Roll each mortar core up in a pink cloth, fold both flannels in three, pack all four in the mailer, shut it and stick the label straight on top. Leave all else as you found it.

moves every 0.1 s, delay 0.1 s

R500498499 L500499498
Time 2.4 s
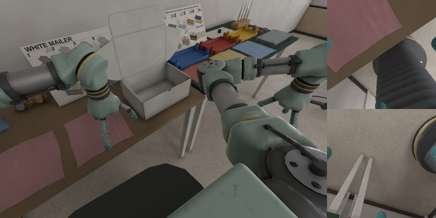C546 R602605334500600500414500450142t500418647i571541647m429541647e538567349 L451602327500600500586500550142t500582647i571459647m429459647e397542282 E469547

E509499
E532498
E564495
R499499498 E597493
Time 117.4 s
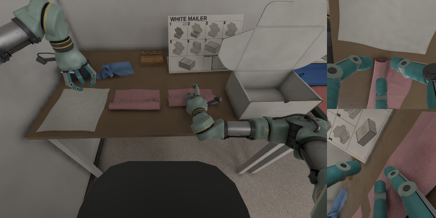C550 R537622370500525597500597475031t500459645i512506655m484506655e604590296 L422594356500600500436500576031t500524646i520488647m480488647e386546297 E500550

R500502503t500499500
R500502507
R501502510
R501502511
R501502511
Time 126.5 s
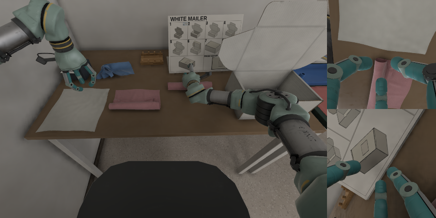C550 R537624414500526596500596474033t500459645i512511655m485507655e584580311 L422594356500600500436500577031t500524646i520488647m480488647e386546296 E500550

hold
R501497499
R501494498
R501489498
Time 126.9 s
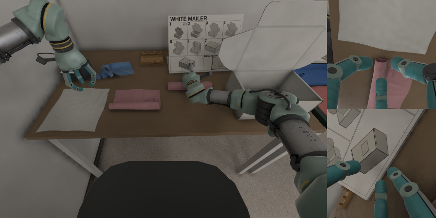C550 R537624414500526596500596474034t500459645i512511655m485508655e584580311 L422594356500600500436500577031t500524646i520488647m480488647e385546296 E500550

R501484496e503491502
R501481488e509489500
R501482478
R501487471
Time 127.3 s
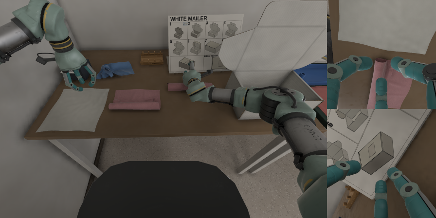C550 R537619411500526597500597474034t500459645i512512655m485508655e586577311 L422594356500600500436500577031t500524646i520488647m480488647e385546296 E500550

R501493468
R501498471
R500501478
R501501487
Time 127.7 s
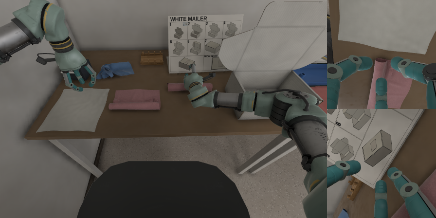C550 R537617401500526597500597474034t500459645i512512655m485508655e593578308 L422594356500600500436500576031t500524646i520488647m480488647e385546296 E500550

hold
hold
hold
R500502497
R500504495
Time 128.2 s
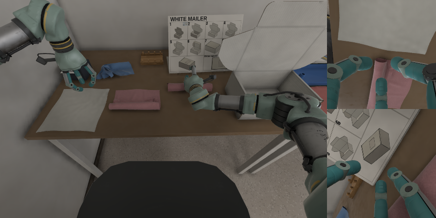C550 R537618399500526597500597474034t500459645i512512655m485508655e594579307 L422594356500600500436500576031t500524646i520488647m480488647e385546296 E500550

R500506493
R501506493
R501507495
R501506497
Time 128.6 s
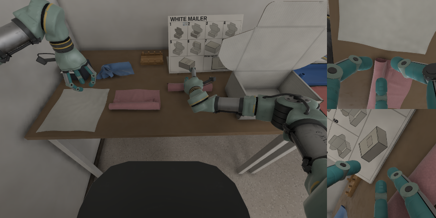C550 R537620397500526597500597474034t500459645i512512655m485508655e594580306 L422594356500600500436500577031t500524646i520488647m480488647e385546296 E500550

R500505499
R500504500
R500503503
R500502506
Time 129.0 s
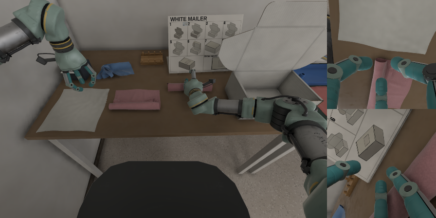C550 R537622397500525597500597475033t500459645i513509655m485508655e594582306 L422594356500600500436500577031t500524646i520488647m480488647e385546296 E500550

R500502509
R501502511
R500502511
R500501511
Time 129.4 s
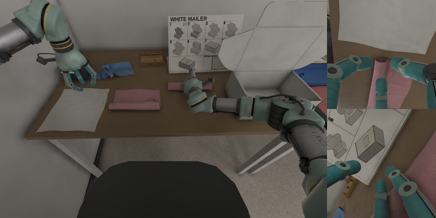C550 R537622401500526597500597474032t500459645i512508655m485507655e592581307 L422594356500600500436500576031t500524646i520488647m480488647e385547296 E500550

R500501511
R500501511
R500502511
R500502511
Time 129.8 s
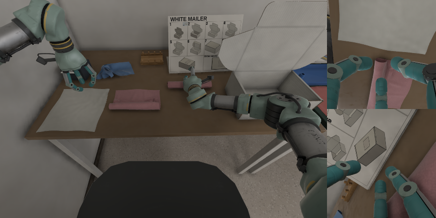C550 R537622405500526597500597474032t500459645i512508655m485507655e590581309 L422594356500600500436500577031t500524646i520488647m480488647e385547296 E500550

R501502511
R501502510
hold
R500501503
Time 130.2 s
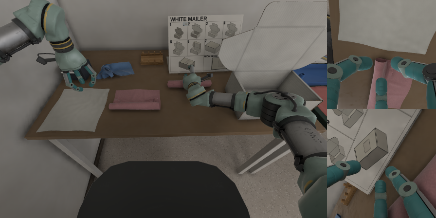C550 R537622409500526597500597474032t500459645i512508655m485507655e587580310 L422594356500600500436499577031t500524646i520488647m480488647e386547296 E500550

Re496499502
hold
R501501498
hold
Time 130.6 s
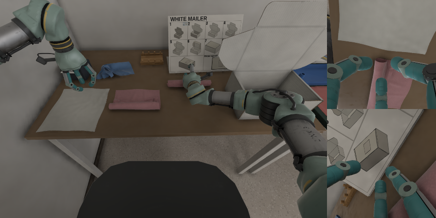C550 R537622410500526597500597474032t500459645i512508655m485507655e586579311 L422594356500600500436500576031t500524646i520488647m480488647e386546296 E500550

hold
R501500498
R501498499
R501493499
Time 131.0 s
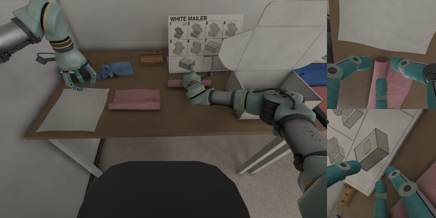C550 R537622410500526597500597474032t500459645i512509655m485507655e587579311 L422594356500600500436500577031t500524646i520488647m480488647e386546296 E500550

R500489499
R498483495
R494480489
R486479480
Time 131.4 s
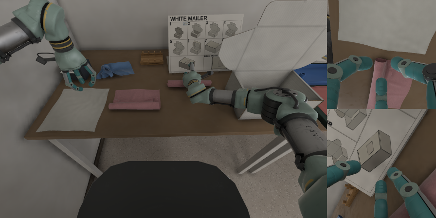C550 R537619410500526597500597474034t500459645i512512655m485508655e587577310 L422594356500600500436500577031t500524646i520488647m480488647e385546296 E500550

R478481471
R469486465
R463492462500499500500e488508502
R456496462500497501500e482511503
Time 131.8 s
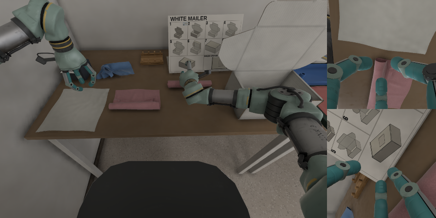C550 R530613401500526597500597474034t500459645i512512655m485508655e589577310 L422594356500600500436500577031t500524646i520488647m480488647e385546296 E500550

R452498463500495501500e479512503
R449499465500493502500e475514503
R447499467501492502500e473514503
R446499468500492502500e471511504
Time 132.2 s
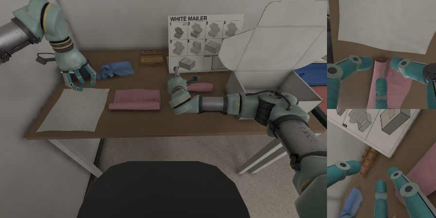C550 R513613388494526596500597474034t500459645i512512655m485508655e582581311 L422594356500600500436500577031t500524646i520488647m480488647e385546296 E500550

R446499468500492502500
R446498468500492502500
R447499468500493502500
R450499468500495502500
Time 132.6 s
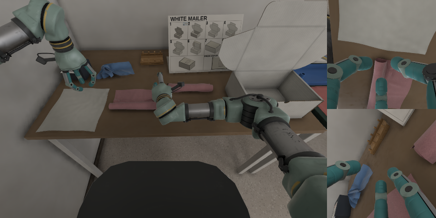C550 R494613378484526595500597474034t500459645i512512655m485508655e572586312 L422594356500600500436500577031t500524646i520488647m480488647e386546296 E500550

R455500467
R461503468500498501500
R466506471e467515493
R473508476e472512493
